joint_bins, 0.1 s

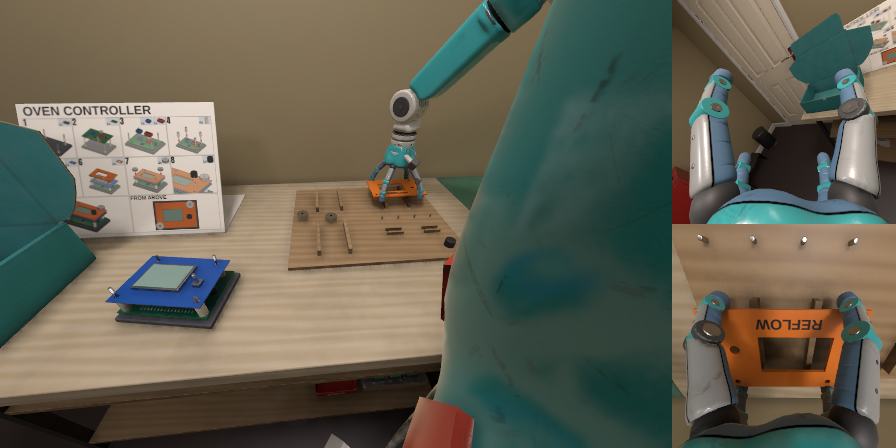R joints 47 90 -94 78 111 -43 -6, 322 -644 44, 0 0 -100, 100 -7 0, 126, tips 0 -75 121, 74 0 122, 0 78 120, -77 0 120. L joints -61 73 38 143 -62 -10 -123, 344 406 368, 95 -31 -7, -29 -94 17, 126, tips 0 73 123, 73 0 123, 0 -73 123, -73 0 123. Torso joints 484. Base. Head -55 36. Camera 126 -72 342, 46 -66 -59, -82 -57 0

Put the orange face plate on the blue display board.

135 135 128 145 112 127 149 253 128 128 128 128 128 128 128 128 128 128 128 128 128 128 128 128 128 128 128 255 128 128 128 128 128 128 128 128 128 128 128 128 128 128 128 128 128 128
